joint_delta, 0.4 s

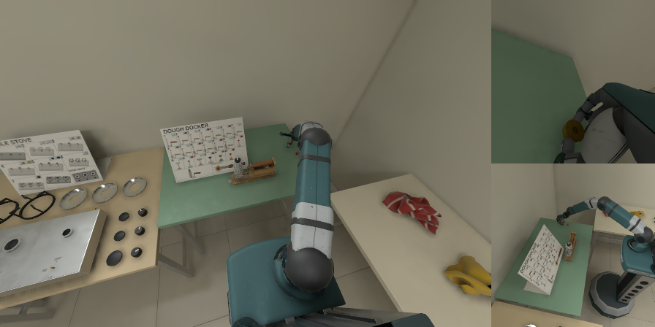R joints 22 66 63 13 13, 757 -264 22, 8 12 -99, 84 -54 0, 14, tips 17 26 106, 18 66 108, 6 44 64. Torso joints 691. Base. Head -10 50. Camera 16 159 778, 63 -11 -77, -17 -98 0

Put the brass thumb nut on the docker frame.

R451318774407499486t500503499i501494498m500500500 B500500500
